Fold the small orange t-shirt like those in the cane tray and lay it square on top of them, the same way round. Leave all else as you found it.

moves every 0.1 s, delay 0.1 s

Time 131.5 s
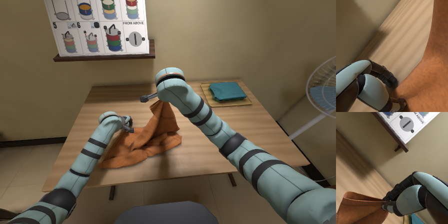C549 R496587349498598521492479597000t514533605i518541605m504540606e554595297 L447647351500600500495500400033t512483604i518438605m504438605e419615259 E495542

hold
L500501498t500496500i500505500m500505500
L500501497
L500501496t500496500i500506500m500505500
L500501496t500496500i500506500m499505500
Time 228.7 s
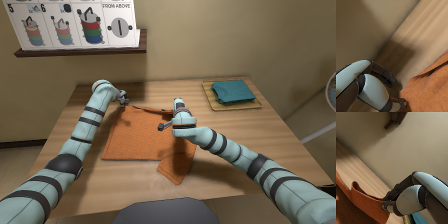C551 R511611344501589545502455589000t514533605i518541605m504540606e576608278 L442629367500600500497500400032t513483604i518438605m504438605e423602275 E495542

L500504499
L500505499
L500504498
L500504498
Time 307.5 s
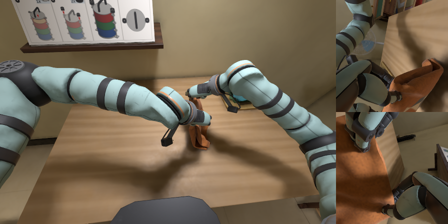C553 R527591339502587550400500505003t510528605i517543605m504545606e606579283 L526591311502587550400500505004t511470605i517452604m503455607e429543299 E495542

R507486500e503495501 L509486499500498500500
R507486499500498500500 L508486499
R507486500 L508486500
R507486500500499500500 L508486500500499499500
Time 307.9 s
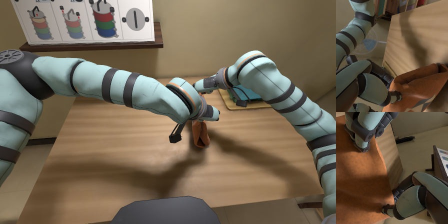C553 R531585339501587550400500502003t510528605i517543605m504545606e608575282 L530585311501587550400500503004t511470605i517452604m503455607e433538299 E495542

R506487500500499500500 L508487500500498499500
R506487500500498500500 L507487500501498500500
R506487500 L507487500
R506487500500499500500 L507488499500499500500
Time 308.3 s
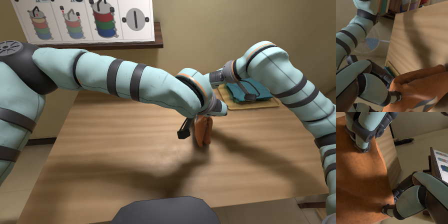C553 R534580340500587550400500500003t510528605i517543605m504545606e610572282 L534580312500587550400500500004t511470605i517452604m503455607e437534299 E495542

R505488500500499499500 L506488499500498500500
R504488500500499499500 L505488500
R503488500501498500500 L505488500500499500500
R502488500 L505488501500498500500
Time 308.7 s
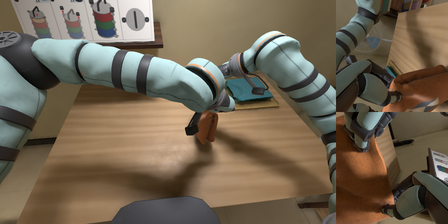C553 R536575340500587550400500499003t510528605i517543605m504545606e612568282 L536576312499587550400500498004t511470605i517452604m503455607e441530298 E495542

R502489501500498500500 L505488500500498499500
R502489501 L504489500500498499500
R502489501500498500500 L503489501500498500500
R502488501500498500500 L503489501501498500500
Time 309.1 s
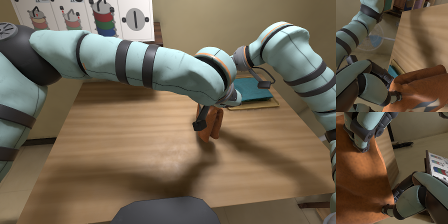C553 R538571341498587550400500496003t510528605i517543605m504545606e612565283 L539571313498587549400500495004t511470605i517452604m503455607e443527297 E495542

R502489501500498500500 L503489502501498500500
R501490501 L503489502500498500500
R500490502500498500500 L503490501
R500490502 L502491501500498500500
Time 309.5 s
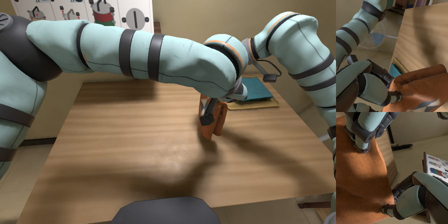C553 R539567342497587550400500493003t510528605i517543605m504545606e612563284 L541567314496587550400500493004t511470605i517452604m503455607e446524297 E495542

R499493500 L500494500
hold
hold
L499498499
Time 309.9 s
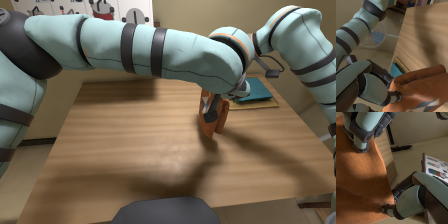C553 R539565343496587550400500492003t510528605i517543605m504545606e611561285 L541566314495587549400500491004t511470605i517452604m503455607e447523296 E495542

hold
hold
hold
R498498499 L498498498
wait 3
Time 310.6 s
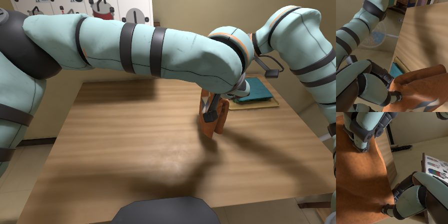C553 R538565343496587550400500492003t510528605i517543605m504545606e611561285 L541565314495587550400500491004t511470605i517452604m503455607e446523296 E495542

hold
B500496500
B500485500
L501499499 B500470500
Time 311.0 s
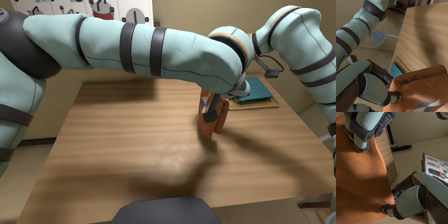C553 R539565343496587550400500492003t510528605i517543605m504545606e612561285 L541565314495587550400500491004t511470605i517452604m503455607e447523296 E495542

B500457500
B500448500
B500443500
B500443500
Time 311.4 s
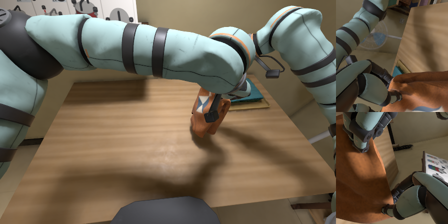C553 R539565343496587550400500492003t511528605i517543605m504545606e613561285 L542566315495587549400500491004t511470605i517452604m503455607e448523296 E495542

B500449500
B500458499
B500471499
B500486500
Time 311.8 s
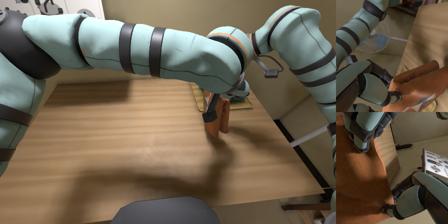C553 R538566343496587550400499492003t510528605i517543605m504545606e609561285 L540566315495587549400499491004t511470605i517452604m503455607e444523296 E495542

hold
hold
hold
hold
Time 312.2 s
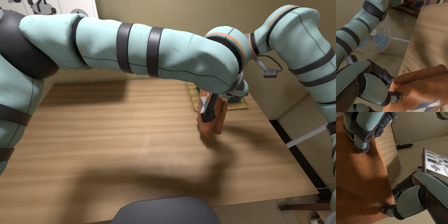C553 R538565343496587550400500492003t511528605i517543605m504545606e611561285 L540565315496587550400500491004t511470605i517452604m503455607e446523296 E495542

hold
hold
hold
hold
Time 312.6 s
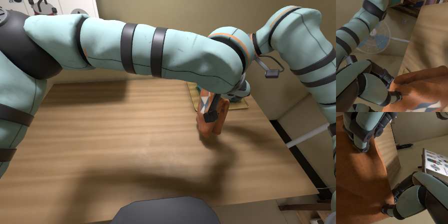C553 R538565343496587550400500492003t510528605i517543605m504545606e611561285 L541566314495587549400499491004t511470605i517452604m503455607e446523296 E495542

hold
R499498504 L499498504
R499498510 L499498510
R497498513 L498498512
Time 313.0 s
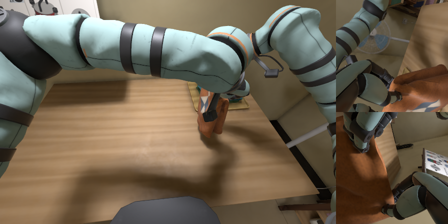C553 R538565344496587550400500492003t511528605i517543605m504545606e611561286 L541565316495587550400500491004t511470605i517452604m503455607e447523296 E495542

R496497513 L496498512
R497497512 L496497511
R497497511 L497497511
R497497511 L498497511
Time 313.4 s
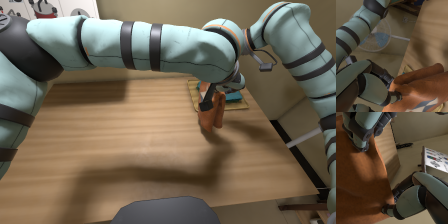C553 R537565350496587549400500492003t511528605i517543606m504545606e607561289 L540565321495587549400500491004t511470605i517452604m503455607e446525296 E495542

R498497512 L498497511
R498497512 L497497511501500499500
R497498512501499499500 L497498512
R497497512 L497498511
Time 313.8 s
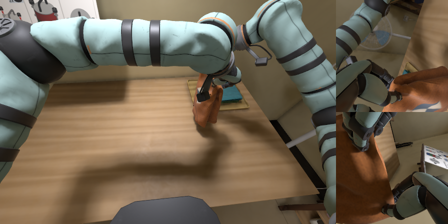C553 R537565356496587549400500492003t511528605i517543606m504545606e604561292 L539565327496587550400500491004t511470605i517452604m503455607e445526297 E495542

R498497512 L498497511
R498497512 L498497511
R498498511 L498497511
R498498511 L498498512
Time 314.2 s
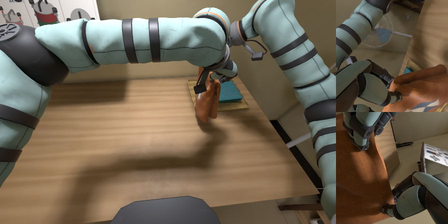C553 R536564362496587550400501491003t511528605i517543606m504545606e600560295 L539564332496587550400500491004t511470605i517452604m503455607e445528297 E495542

R498497512 L498498512
R498497512 L497498511
R498497512 L497497511
R498497512 L498497512
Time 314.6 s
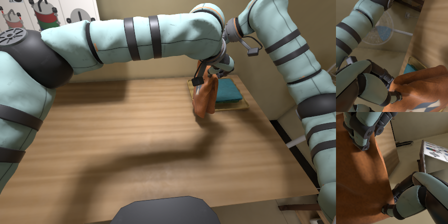C553 R536564367496587550400501491003t511528605i517543606m504545606e596559297 L538564338496587550400500491004t511470605i517452604m503455607e446529298 E495542

R497497511 L498498511
R498498511 L498498511
R498498512 L498497512
R497497512 L498497512
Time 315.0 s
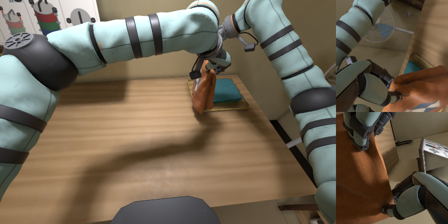C553 R535564373496587550400501491003t511528605i517543606m504545606e592558300 L538564344496587550400500491004t511470605i517452604m503455607e447531298 E495542

R498497510 L497498510
R498498505 L498498505
R499498501
L499498498
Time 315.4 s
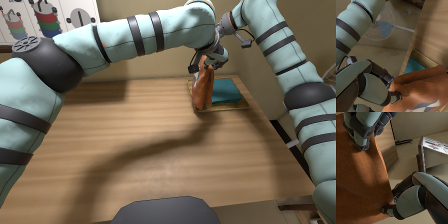C553 R535564378496587550400501491003t511528605i517543606m504545606e588556302 L537564349496587550400500491004t511470605i517452604m503455607e449532298 E495542

hold
hold
hold
hold
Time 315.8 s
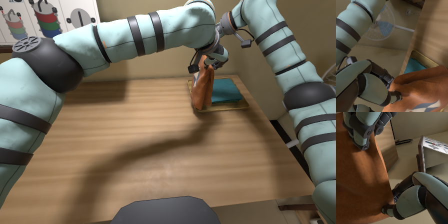C553 R535563378496586550400501491003t511528605i517543606m504545606e588556302 L537564349496586550400500491004t511470605i517452604m503455607e449532298 E495542

hold
R498498498 L498498498 B500499500
R497498498 L497498498 B500498500
R497498497 L497498498 B501497500
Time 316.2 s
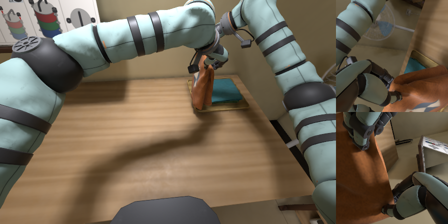C553 R535563378496586550400501491003t511528605i517543606m504545606e588556302 L537564349496586550400501491004t511470605i517452604m503455607e449532298 E495542

R496498497 L496498498 B501496500
R495499498 L495499498 B501496500
R494498498 L494499497 B501495500
R492497497 L492498496 B501494500
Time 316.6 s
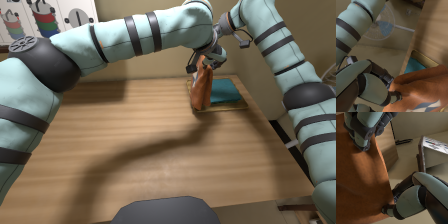C553 R533564377496586550400501491003t511528605i517543606m504545606e587556302 L536564349496587550400500491004t511470605i517452604m503455607e447532298 E495542

R492498496 L492498496 B501493500
R492498496 L492498496 B501492500
R491499496 L491498497 B501492500
R491499496 L491498496 B502491500
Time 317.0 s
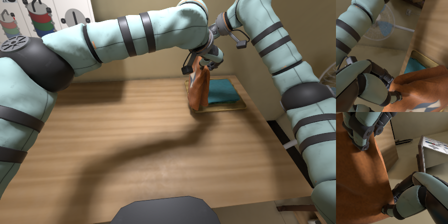C553 R530563377496586550400501491003t511528605i517543606m504545606e587556303 L533564348496586550400501491004t511470605i517452604m503455607e444532298 E495542

R489498496 L489498496 B502490500
R489498497 L488498496 B502489500
R488498496 L488498495 B502489500
R488497495 L488498495 B502488500
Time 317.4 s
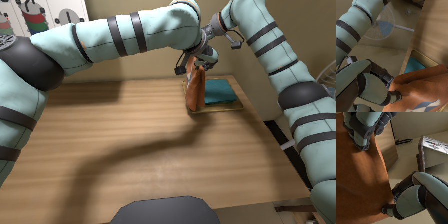C553 R526564376496587550400501491003t511528605i517543606m504545606e585556303 L529563347496586550400501491004t511470605i517452604m503455607e439532298 E495542

R487498495 L487499495 B502488500
R486498495 L486498495 B502487500
R486499495 L485498496 B502486499
R486499495 L486499495 B502486500
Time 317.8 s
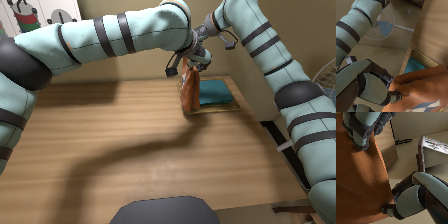C553 R520563374496586550400501491003t511528605i517543606m504545606e583556304 L523563345496586550400501491004t511470605i517452604m503455607e433532298 E495542

R486498495 L486499495 B503486500
R484498495 L485498495e486498497 B503485500
R484498495 L484498495 B502485500
R484498494 L484498494 B502484500
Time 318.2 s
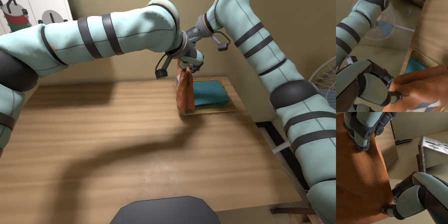C553 R514564373496587550400501491003t511528605i517543606m504545606e580557305 L517564344496586550400501491004t511470605i517452604m503455607e427531297 E495542

R484498493 L484498493 B503484500
R485498495 L484498494 B503484500
R484499496 L483499495 B503484500
R482499495 L482499495 B503483500
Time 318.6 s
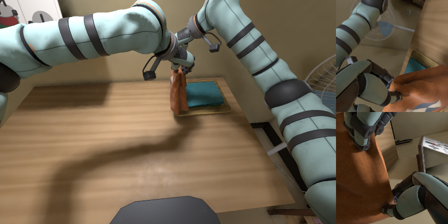C553 R507564371496586550400501491003t511528605i517543606m504545606e576556306 L510563342496586550400501491004t511470605i517452604m503455607e420531295 E495542

R483498494 L483499495 B503483500
R484498494500500501500 L484498494 B503483500
R484498494 L484498494 B503483500
R484498494 L483499494 B503483500
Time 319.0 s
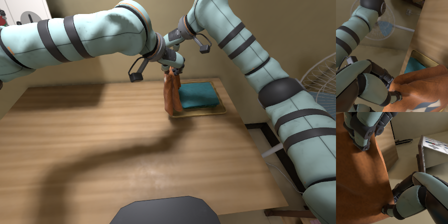C553 R500564369496587550400500491003t511528605i517543606m504545606e572556307 L503564340496586550400501491004t511470605i517452604m503455607e413531292 E495542

R483498494 L483499494 B503483500
R483498494 L484498494 B503483500
R484498494 L484498495 B503483499
R484498495 L484499495 B502484499
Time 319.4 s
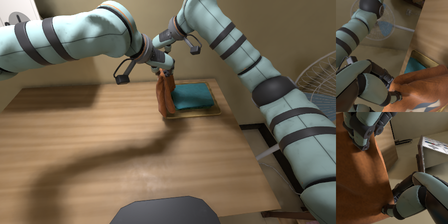C553 R493564367496587550400500491003t511528605i517543606m504545606e568556308 L495564338496586550400501491004t511470605i517452604m503455607e406532289 E495542

R484499495 L484499494 B502484500
R484498494 L484498493 B503484500
R485498494 L485498495 B503484500
R486499495 L486499496 B503484500
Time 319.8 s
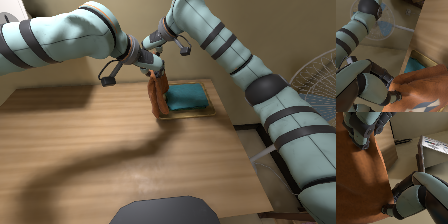C553 R486563365496586550400500491003t511528605i517543606m504545606e563555309 L488564336496586550400501491004t511470605i517452604m503455607e400532286 E495542

R486499495 L486498495 B503485500
R486498495 L487498495 B503486500
R487498495 L486499495 B502486500
R487498495 L486499495 B502486500
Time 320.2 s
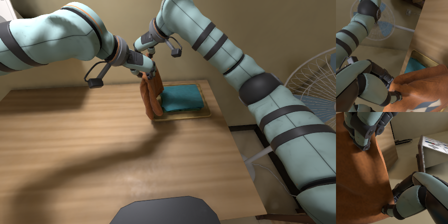C553 R479564363496587550400500491003t511528605i517543606m504545606e559554309 L482564335496586550400501491004t511470605i517452604m503455607e394532282 E495542

R488498495 L488498495 B502487500
R489498496 L489498496 B502488500
R489498496 L489499496 B502488500
R489498496 L489499495 B502488500
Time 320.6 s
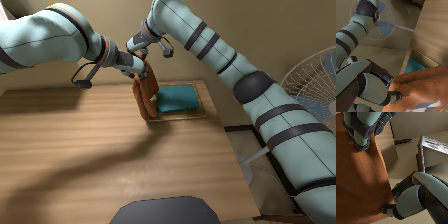C553 R473564362496587550400500491003t511528605i517543606m504545606e554553309 L476564333496586550400501491004t511470605i517452604m503455607e390533278 E495542

R491499496 L491498496 B502489500
R492498496 L492498496 B502490500
R492498496 L492498496 B502491500
R492498496 L492498497 B501492500
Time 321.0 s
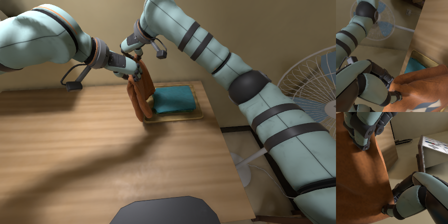C553 R469564361496587550400500491003t511528605i517543606m504545606e551552309 L472564332496586550400501491004t511470605i517452604m503455607e387533275 E495542

R493498496 L493499497 B501493500
R494498497 L494498496 B501493500
R495499498 L495498497 B501494500
R497499498 L496499498 B501495500
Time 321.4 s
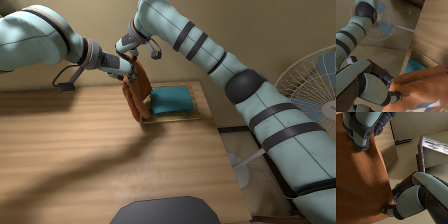C553 R466564360496587550400500491003t511528605i517543606m504545606e549552309 L468564331496586550400501491004t511470605i517452604m503455607e385533272 E495542

R497498497 L497499498 B501496500
R497498497 L497498498 B501496500
R498498498 L498498498 B501497500
hold
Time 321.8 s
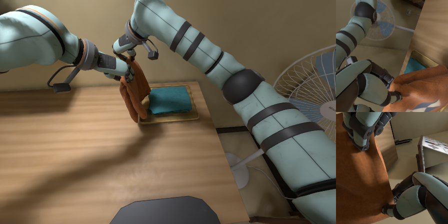C553 R464564359496587550400500491003t511528605i517543606m504545606e547552308 L466564331496586550400501491004t511470605i517452604m503455607e383533271 E495542

B500499500
L500498498
R501498498
hold
